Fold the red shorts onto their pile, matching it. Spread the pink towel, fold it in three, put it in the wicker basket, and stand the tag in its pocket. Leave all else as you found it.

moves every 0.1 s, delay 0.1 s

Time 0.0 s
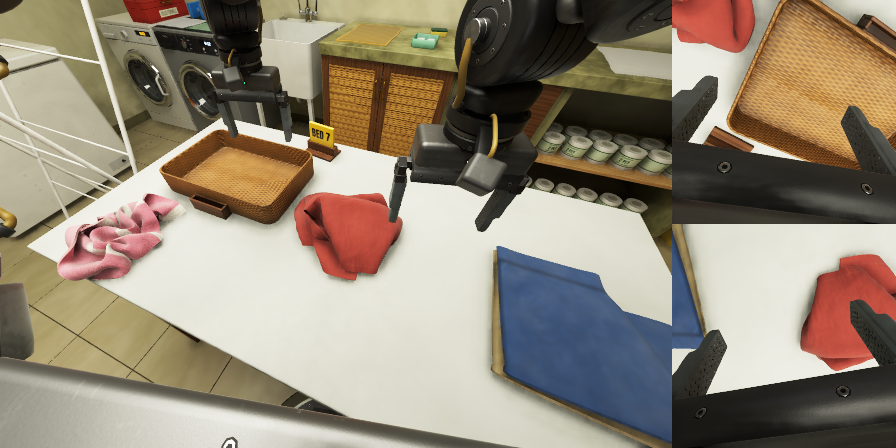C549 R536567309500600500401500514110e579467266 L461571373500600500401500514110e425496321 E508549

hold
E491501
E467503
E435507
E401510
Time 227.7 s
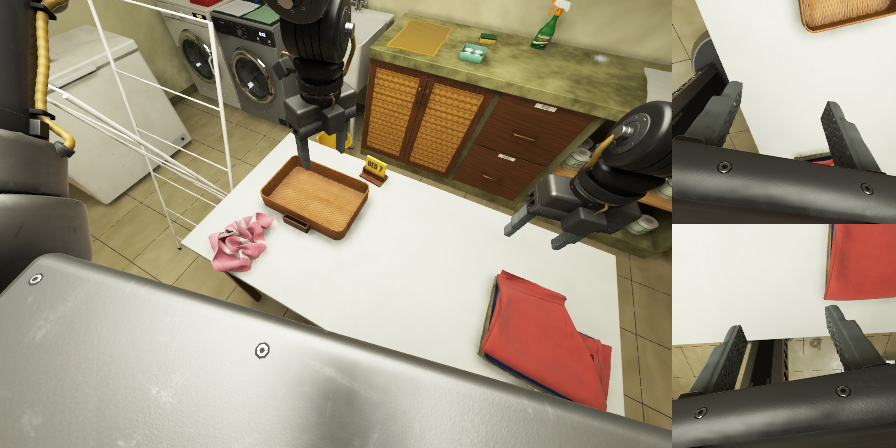C558 R590601305499600500594501466070e635509270 L494588344500600500582501557071e436500336 E515558

B500500442
B500500451
B500500461
R498499501 L498500500 B500500473
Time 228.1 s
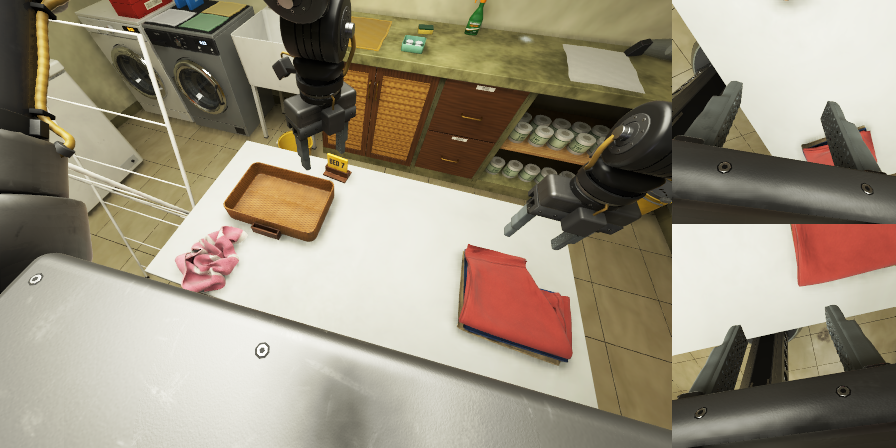C558 R590601305499600500594501466070e634509272 L494588345499600500582501557071e434500336 E515558

B500500484
L497500501
R498500501
hold
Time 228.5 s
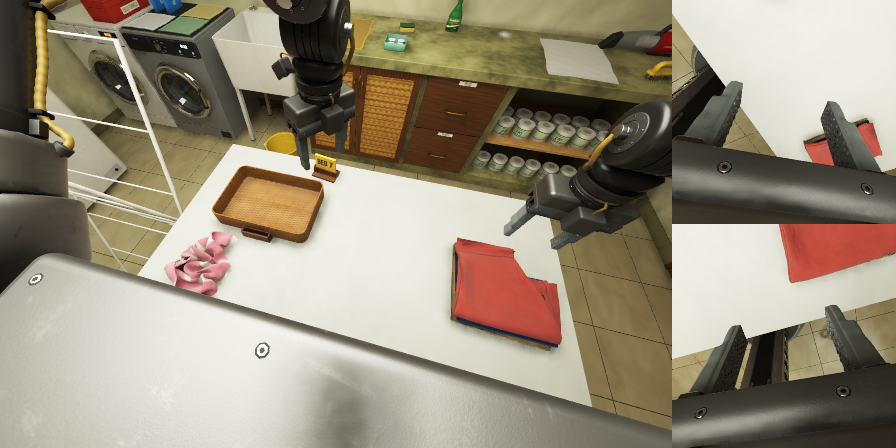C558 R590601305499600500594501466070e635509270 L494588345499600500582501557071e435500337 E515558

hold
hold
hold
L487511501501504500497
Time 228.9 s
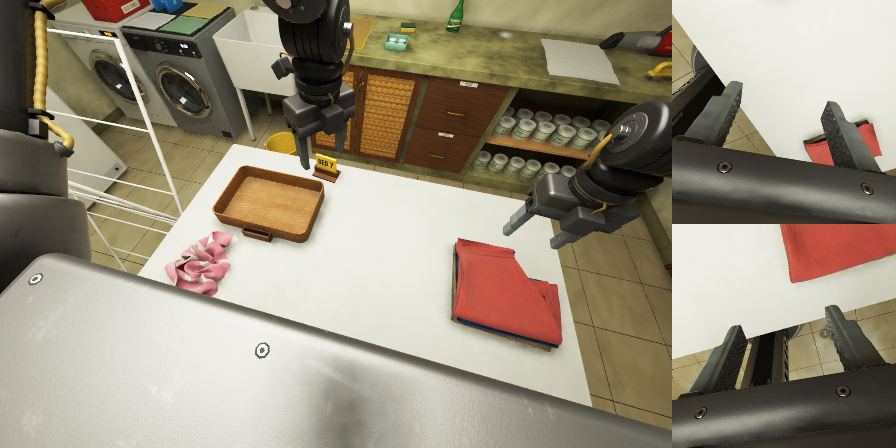C558 R590601306499600500594500466070e635509270 L494588345500600500582500557071e435500336 E515558

L473523503502507500500
L463530504502509500500
L462530505503509500500
L463530504503510500500
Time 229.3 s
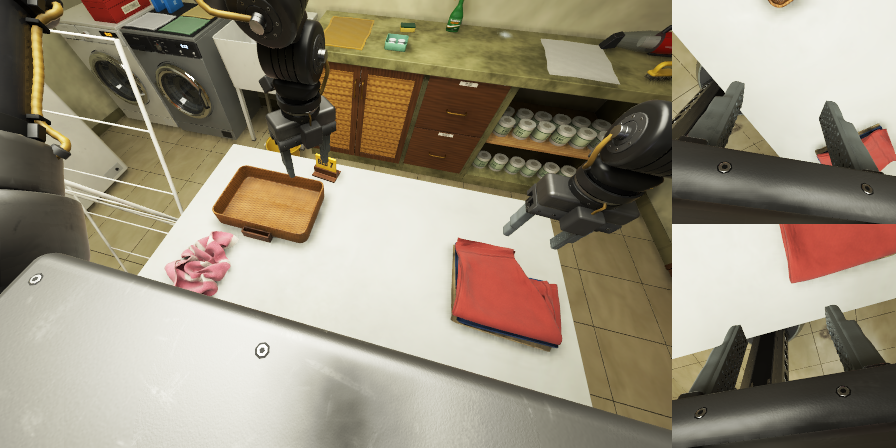C558 R590601306499600500594501466070e635509270 L486595346500600502586499551068e428504338 E515558

L465530503503510500497
L466530503503510500500e470520502
L466529504503509500500e471518500
L465529504502509500500
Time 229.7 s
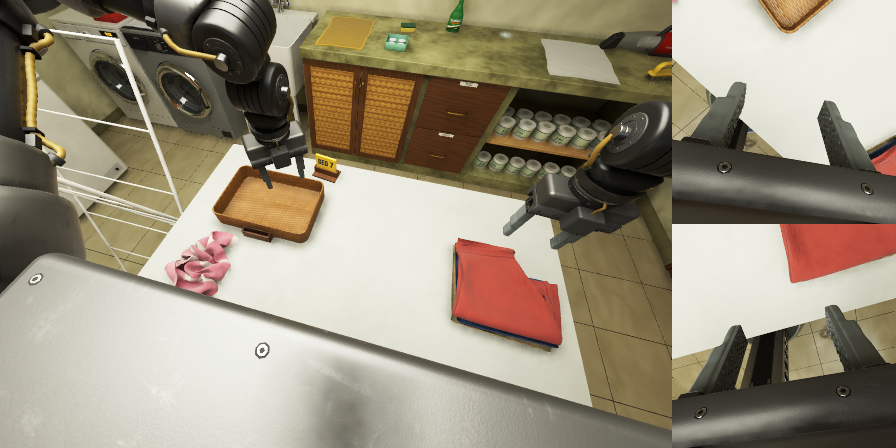C558 R590601306499600500594501466070e635509270 L470609347501600506593497537065e416512340 E515558

L464530504502509500500
L464530504503509500500
L464530503503510500497
L465529503503510500500e462532491
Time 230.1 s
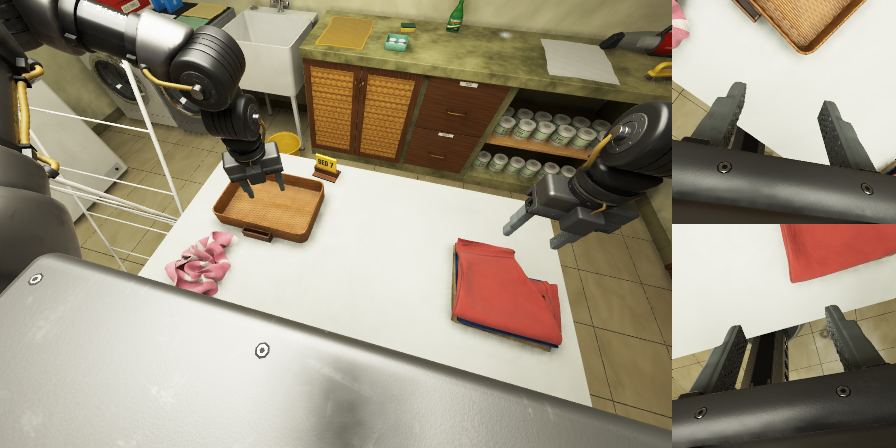C558 R590601306499600500594500466070e635509270 L456621349502600509597496525065e404521339 E515558

L466529503503509500497e461538489
L465530504503509500500
L465531504503509500500
L469532505503509501500
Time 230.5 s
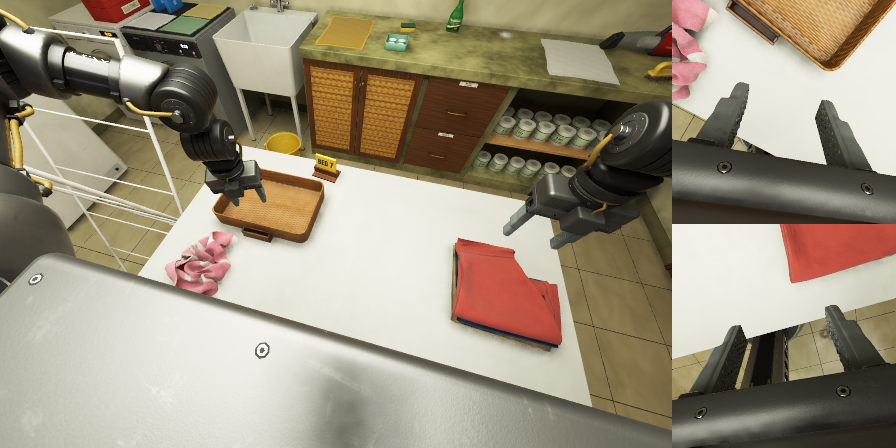C558 R590601306499600500594500466070e635509270 L443632350503599512599495512060e389534335 E515558

L473533507502509501500e476531486
L476534508502508501500
L476534508502508501497
L476534507503508501500
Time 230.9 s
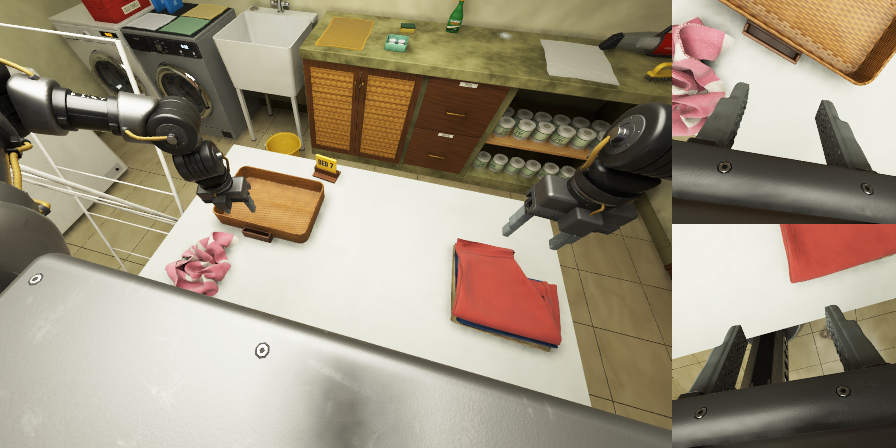C558 R590601306499600500594500466070e635510270 L433644353504599514600496502060e379546330 E515558

L476534507503508501500
L476534507502508501500
L476534508502509501500
L476534508502509501500
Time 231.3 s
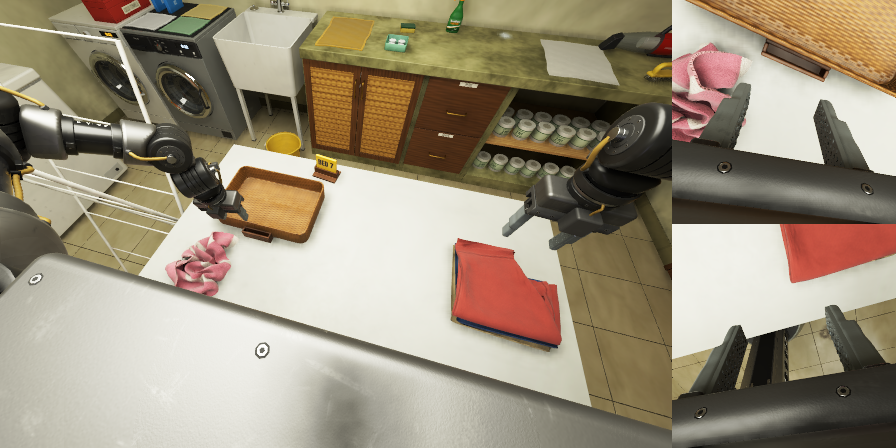C558 R590601306499600500594500466070e635510270 L424658356504598517600498490057e374554325 E515558

L476534508503509501500
L476534508503508500500e491522488
L477532507502508500497e493523489
L484521504e496515493
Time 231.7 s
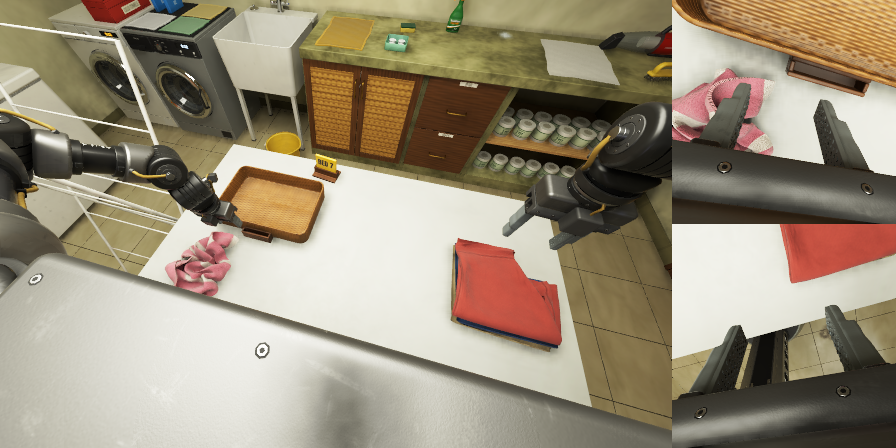C558 R590601305499600500594500466070e635509270 L413673360505598519597499477057e371561322 E515558

L494508502501502500500
hold
hold
hold
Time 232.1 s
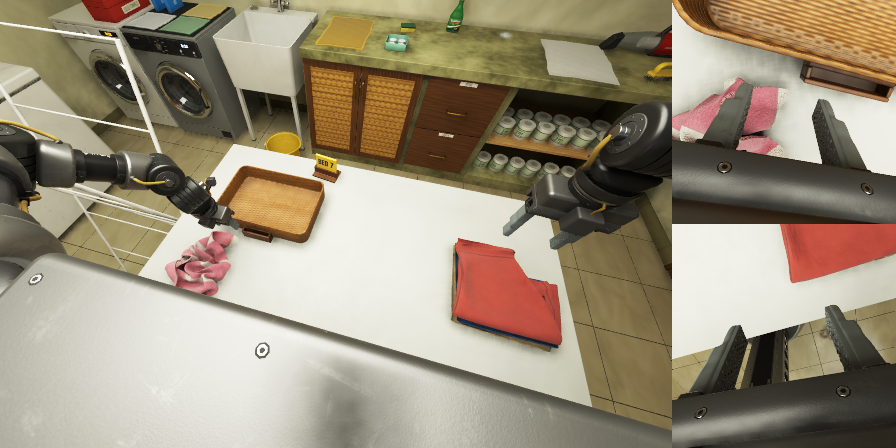C558 R590601306500600500594500466070e635509270 L410677360506598520597500474054e371565320 E515558

hold
hold
L499508497496502501497
L499516494493503503500
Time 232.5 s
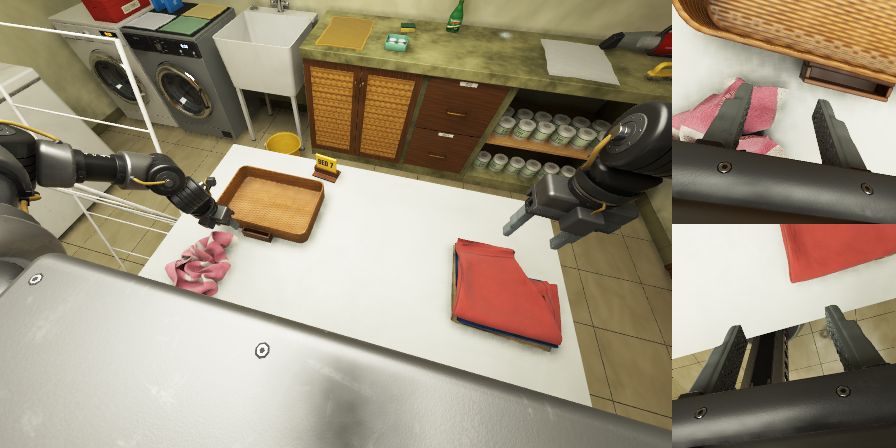C558 R590601306500600500594500466070e635510270 L410677360506598520597500474054e371565320 E515558

L499522493491504504500
L499522493490504503495
L498521493490504503500
L498520492491504503500
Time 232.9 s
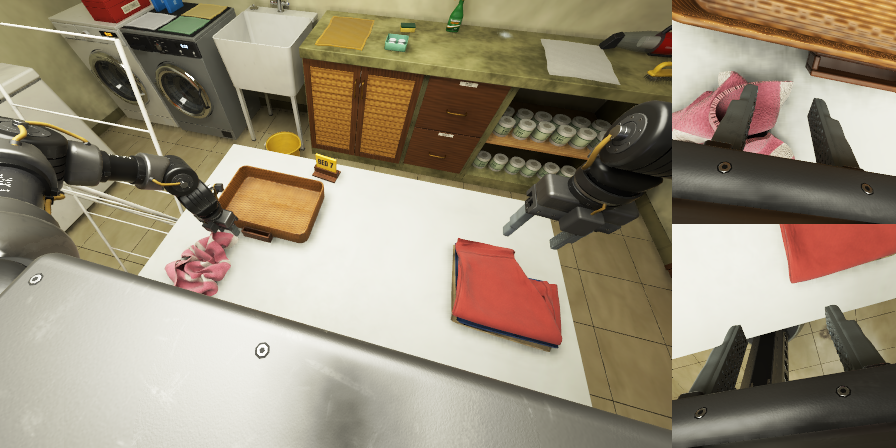C558 R590601305499600500594500466070e635509270 L410685358502600507595500469046e376568325 E515558

L499517495494503502500
L499513497
L500511499
L500510499
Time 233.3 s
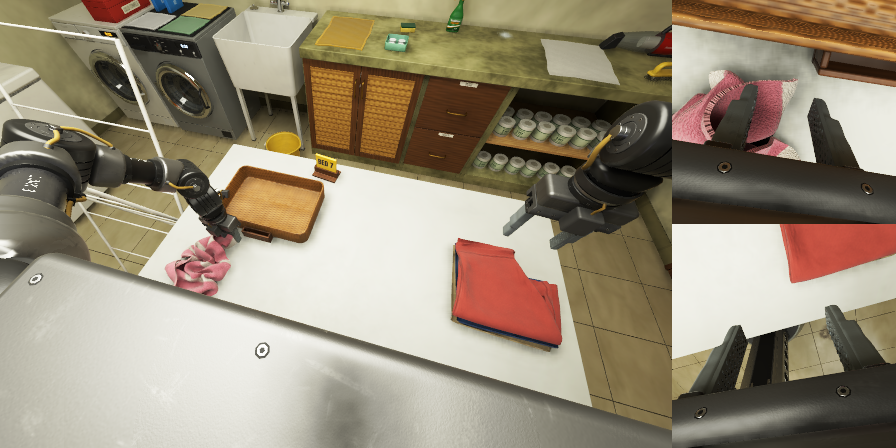C558 R590601306499600500594500466070e635509270 L409692356500600500594500466046e382573328 E515558

L500510500
L500510500
L500510500
L500510499
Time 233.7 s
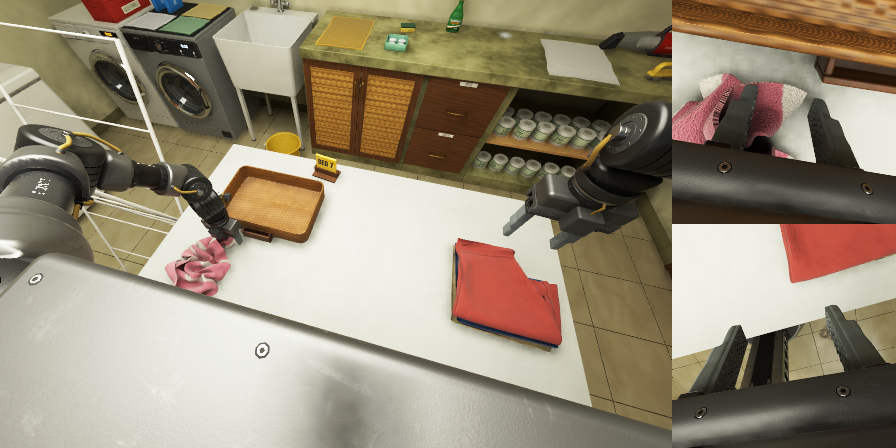C558 R590601306499600500594500466070e635510270 L409695356500600500594500466046e384576329 E515558

L500507499
hold
hold
hold
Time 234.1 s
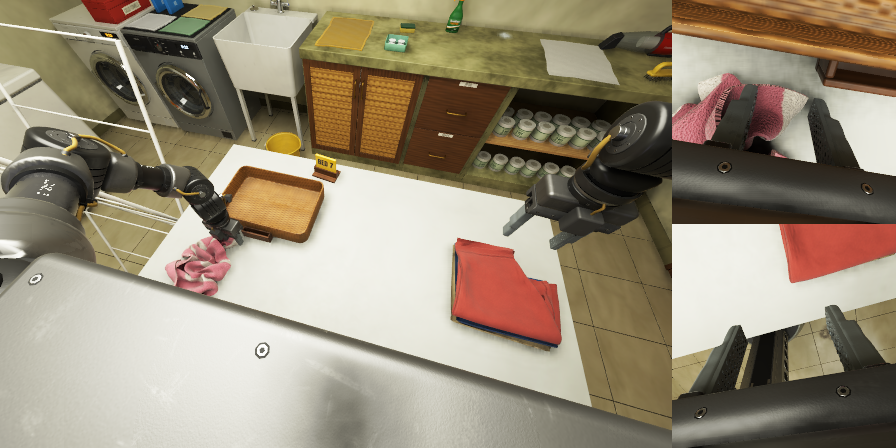C558 R590601306499600500594501466070e635510271 L409696356499600501594501466046e384577330 E515558

L500505499499500499494
hold
hold
L501505499500500498500
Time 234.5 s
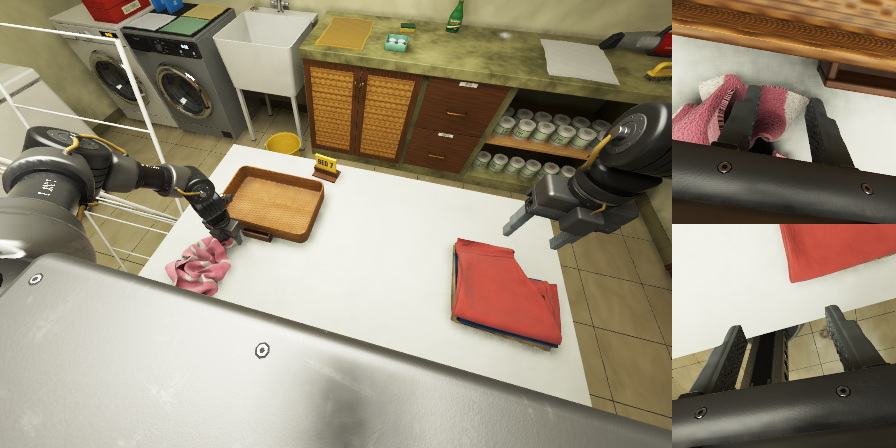C558 R590601306499600500594500466070e635510271 L409697356498600500594502466040e385577330 E515558

L501505499500500498494
hold
hold
hold
L501504499499500498494
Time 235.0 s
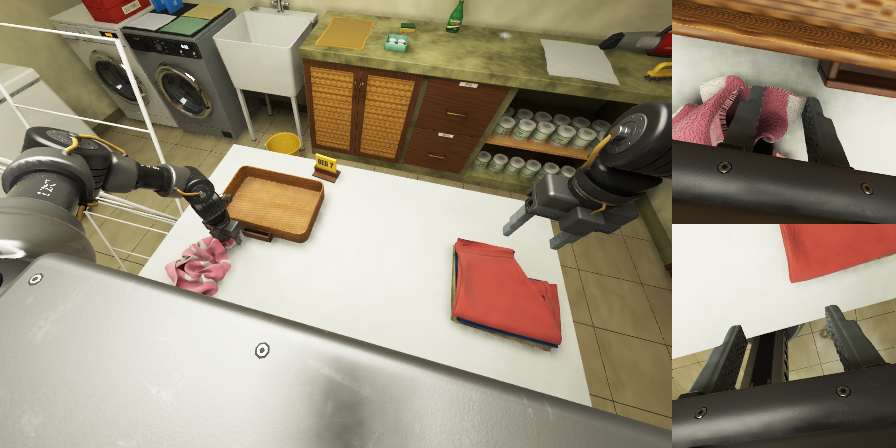C558 R590601306499600500594500466070e635510271 L409697356498600501594502466035e385577329 E515558

hold
L501505499499500498497
hold
L501504499500500499496
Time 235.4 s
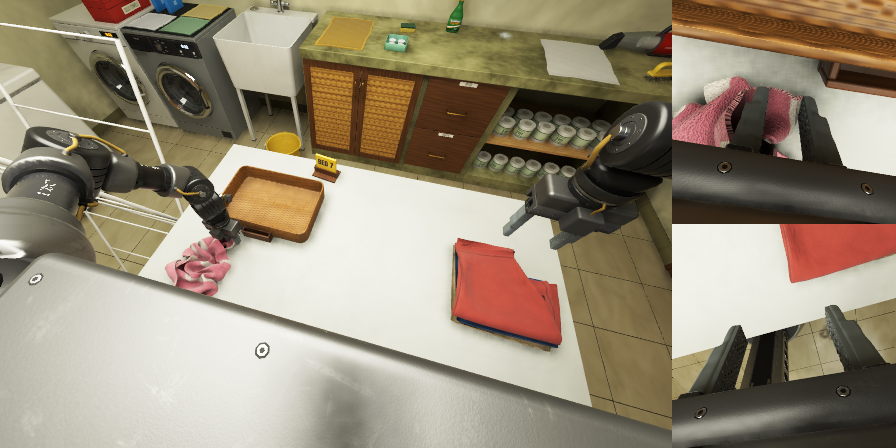C558 R590601306499600500594500466070e635510271 L409697356499600500594501466027e385577329 E515558

hold
L501505499500500498497
hold
L502504499499500498495
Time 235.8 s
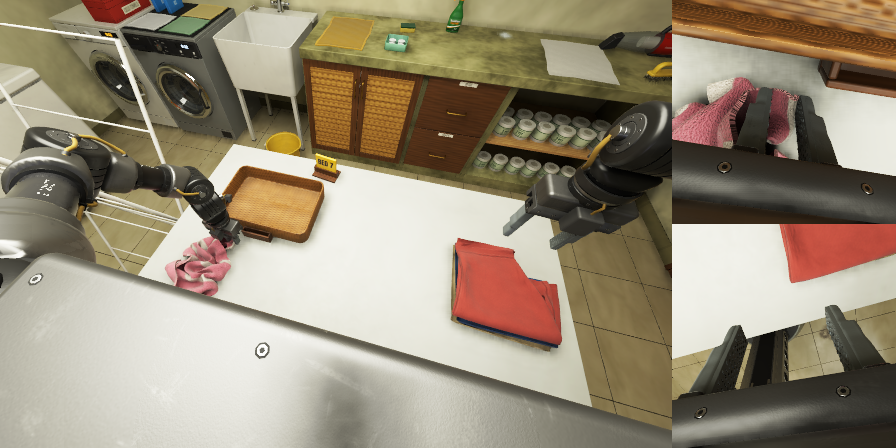C558 R590601306499600500594500466070e635510271 L409697356499600501594502466022e384577329 E515558

hold
hold
L501505499500500499500
L501504499500500499494
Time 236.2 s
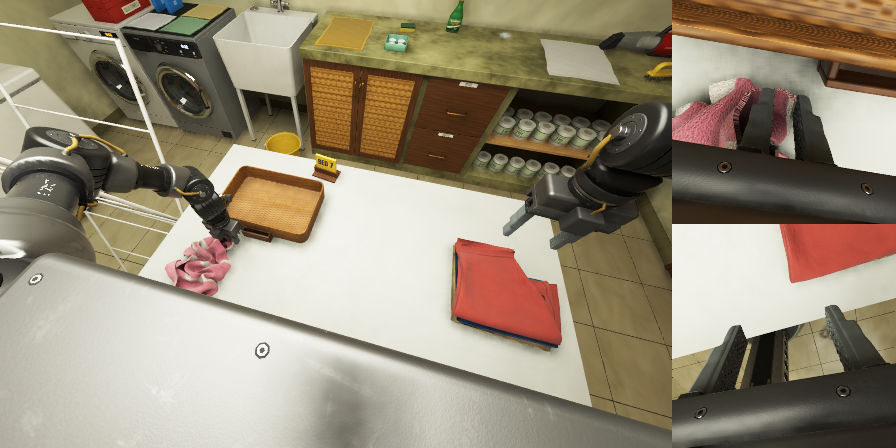C558 R590601306499600500594500466070e635510271 L409697356499600500594501466018e385577329 E515558

hold
hold
hold
L501504499500500499495
hold
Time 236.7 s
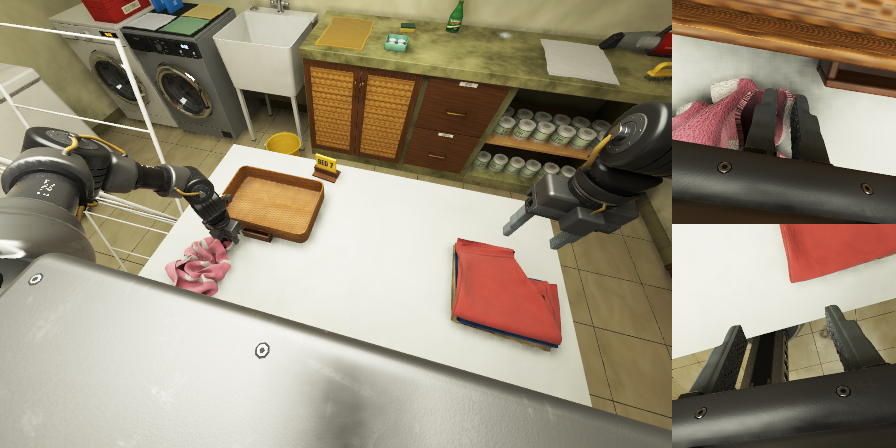C558 R590601306499600500594500466070e635510271 L409697356499600501594501466009e384577329 E515558

L500503500500500499497
hold
hold
hold
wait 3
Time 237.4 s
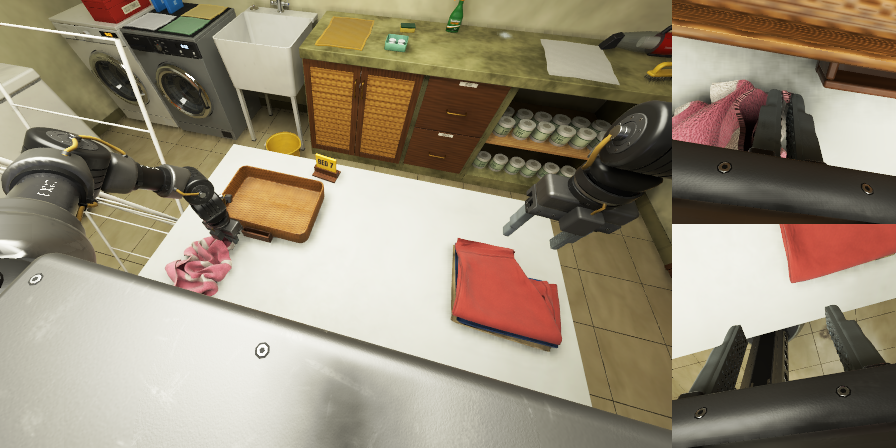C558 R590601306499600500594500466070e635510270 L409697356499600501594501466006e384577329 E515558

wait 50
R499499502503497502500 L499489497499499499500
R498497504507494503500 L498475495499498499500e487480497
R497496504509492504500 L498464495500497500490
R497496504509492505500 L499461494500497500500
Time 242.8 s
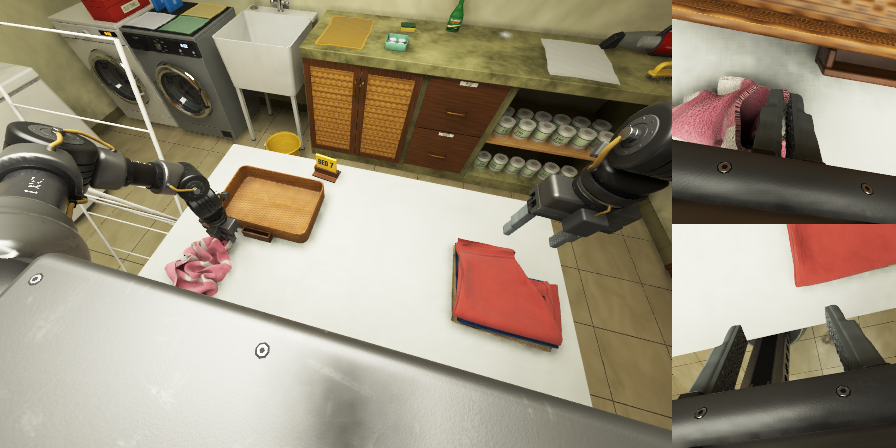C558 R589600306497600505595505471070e637510268 L409691355500600500595500467005e382574328 E515558

R498496503509492505500 L499461494500497500500
R498496504509492505500 L498462494
R498496505509492505500 L498463494499498500500
R497497505509492505500 L498463495499497500500
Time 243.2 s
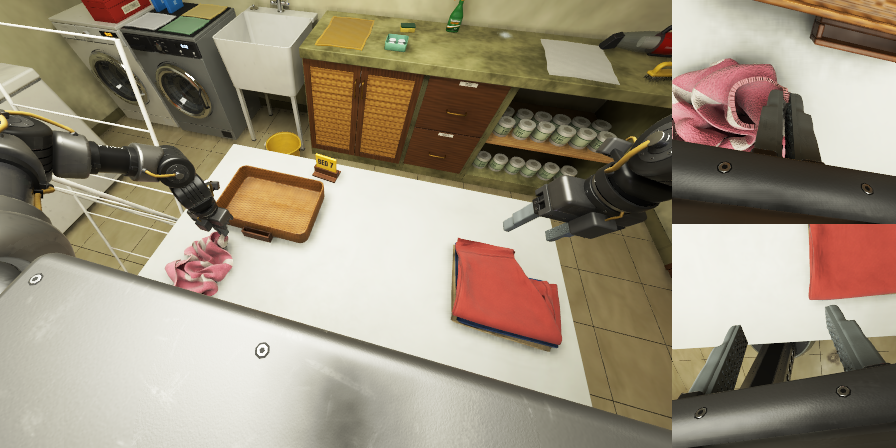C558 R588599308489598516597514482070e642513262 L408676353500600500596500470005e375564325 E515558

R497496504509492505500 L499463495500497500500
R497496503509492505500 L499462494500497500500
R498496503509492504500 L501459493500495501500
R497496504509492504500 L504456492500493502500e492479493
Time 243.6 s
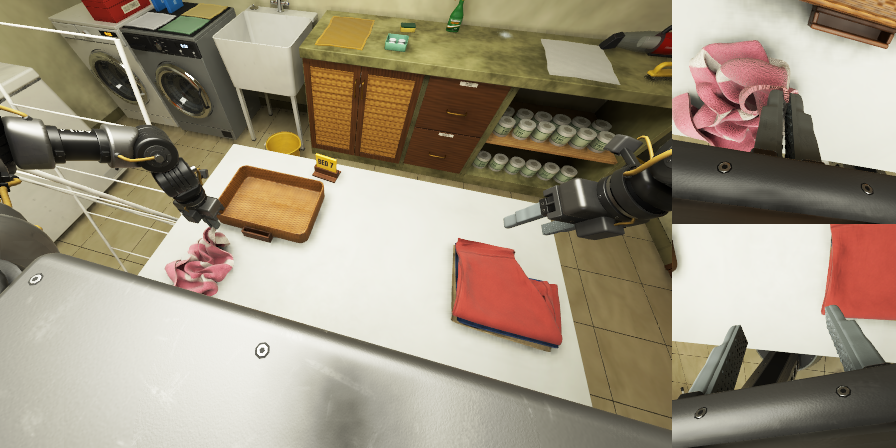C558 R587597310480594526598522495070e647517255 L408661350500600501597500475005e369557320 E515558

R497496504509492505500 L506454492500492502500e494479496
R497496504509492505500 L507454492500491502500e496480495
R498496504509492505500 L506454492500491502500e498482496
R498496503509492505500 L506454492501491502500e498480496
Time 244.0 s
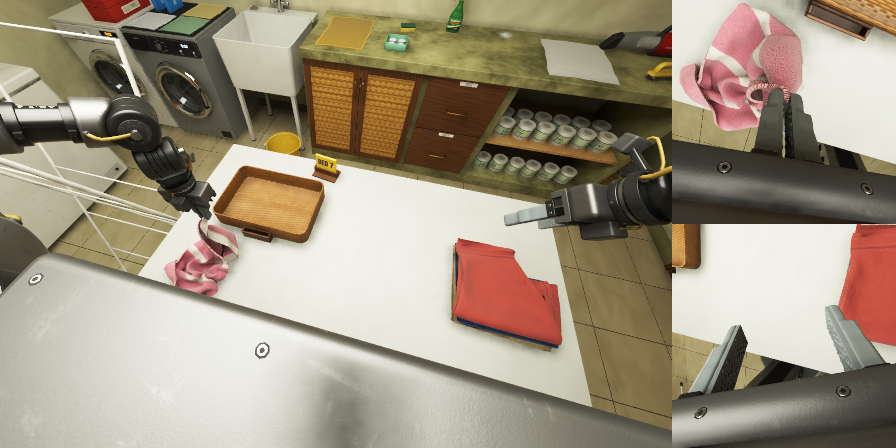C558 R586595311471589535596527509070e651522248 L410643347498600501599503485004e366549317 E515558

R497495503509492505500 L506453492501492502500e501474498
R497495503509493505500 L506454491500492502500e503468499
R497495503509493505500 L507454492500491502500e506464500
R498496503509492505500 L507454492500491502500e508461499
